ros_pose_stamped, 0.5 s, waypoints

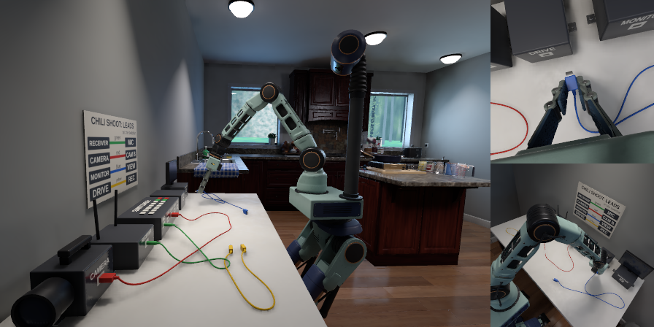R 538 -256 87, 40 -1 -92, 1 -100 1, 20. Base. Camera 474 1039 352, -13 -99 -10, -99 13 2
pose: {position: {x: 0.5376, y: -0.2556, z: 0.0868}, orientation: {x: 0.979, y: 0.005, z: 0.202, w: 0.005}}
gripper: {position: 0.0198}
base: {forward: 0.0000, left: 0.0000, turn_left: 0.000}

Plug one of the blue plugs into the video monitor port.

pose: {position: {x: 0.5646, y: -0.3930, z: 0.0659}, orientation: {x: 0.977, y: -0.029, z: 0.210, w: 0.010}}
gripper: {position: 0.0119}
base: {forward: 0.0000, left: 0.0002, turn_left: 0.000}
